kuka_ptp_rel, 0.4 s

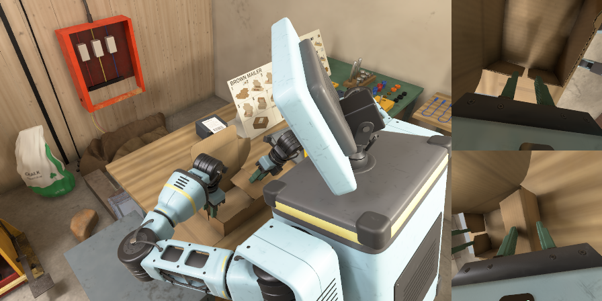R joints 105 51 -105 130 -128 55 -84, 427 -131 932, 39 34 -86, -2 -92 -38, 40. L joints 89 29 -78 108 -108 96 -16, 438 99 929, 4 0 -100, -100 3 -4, 34. Torso joints 466. Base. Camera -104 518 1760, 57 -52 -64, -69 -73 -1

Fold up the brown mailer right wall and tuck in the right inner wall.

R: PTP_REL {A1 -0.11, A2 -0.54, A3 -0.06, A4 0.01, A5 -0.53, A6 0.73, A7 0.62}
L: PTP_REL {A1 0.01, A2 0.02, A3 0.01, A4 0.05, A5 0.00, A6 0.01, A7 0.02}
L: GRIP(35.9)
